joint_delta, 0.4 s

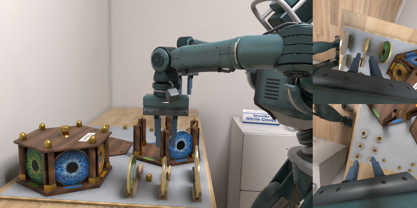R joints 125 65 -109 114 -71 96 -68, 388 -292 205, 0 0 -100, 90 44 0, 36. L joints 118 55 -116 99 -75 85 -54, 467 295 149, -1 0 -100, 100 -6 -1, 26. Torso joints 362. Base. Camera 467 1045 373, 3 -99 -17, -100 -4 1

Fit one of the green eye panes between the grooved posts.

R501500500500501501500500 L492503491502490486498500 B500500500
